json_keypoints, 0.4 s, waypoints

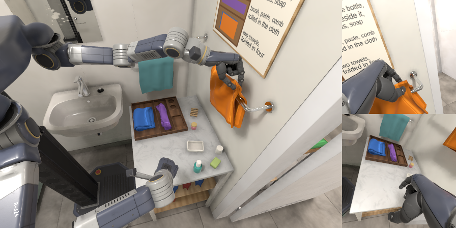R 443 -260 182, -15 9 -99, 50 87 0, 47, tips 15 4 125, 15 89 125, 7 43 74, -10 40 66, -22 39 59. L 736 -160 521, 41 -42 -81, -89 0 -45, 0, tips 16 -34 124, 17 -54 125, 7 -45 64, -10 -43 57, -22 -42 51. Base. Camera 429 -530 850, 15 66 -74, 97 -23 -1
{"right": {"points": [460.8, -270.4, 300.6, 426.8, -288.5, 182.2, 459.9, -230.9, 182.5], "thumb": [14.9, 4.5, 124.7], "index": [14.9, 88.8, 125.4], "middle": [6.6, 43.1, 73.8], "ring": [-10.0, 40.3, 66.2], "little": [-21.6, 38.6, 59.4]}, "left": {"points": [686.5, -110.2, 618.4, 727.0, -160.4, 516.7, 744.9, -160.4, 525.8], "thumb": [16.2, -34.1, 124.0], "index": [17.0, -53.6, 125.2], "middle": [6.9, -44.8, 63.9], "ring": [-10.0, -42.8, 56.7], "little": [-21.8, -41.7, 51.3]}, "base": [0.0, 0.0, 0.000]}

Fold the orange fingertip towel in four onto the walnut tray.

{"right": {"points": [460.6, -270.1, 300.8, 426.6, -288.2, 182.4, 459.7, -230.7, 182.7], "thumb": [14.8, 4.6, 124.7], "index": [14.9, 89.0, 125.4], "middle": [6.5, 43.1, 73.6], "ring": [-10.0, 40.4, 65.7], "little": [-21.1, 38.7, 58.7]}, "left": {"points": [673.3, -84.7, 671.6, 717.3, -127.6, 568.0, 735.0, -127.5, 577.4], "thumb": [16.4, -44.7, 120.8], "index": [18.1, -43.9, 121.1], "middle": [6.8, -44.8, 62.6], "ring": [-10.0, -43.1, 56.4], "little": [-21.3, -41.3, 51.6]}}
